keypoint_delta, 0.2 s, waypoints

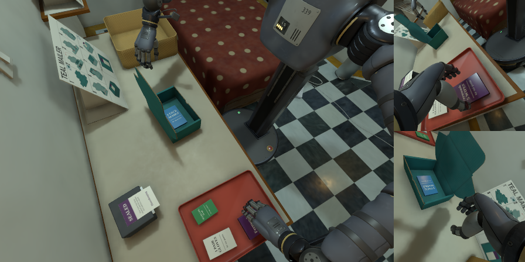R -178 547 644, 0 100 0, -35 0 -94, 44, tips 15 18 124, 21 76 125, 4 76 125, -13 77 121, -27 78 110. L 233 650 24, 0 100 0, 48 0 -88, 82, tips 15 2 124, 21 -96 125, 4 -95 125, -12 -96 122, -27 -95 107. Camera 1513, 3 88 48, 100 -3 0

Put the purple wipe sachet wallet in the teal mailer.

R500500500502500505499500496t500500500m500500500r500500500l500500500 L500500501502500494498501502t500500500i500500500m500500500r500500500l499498499
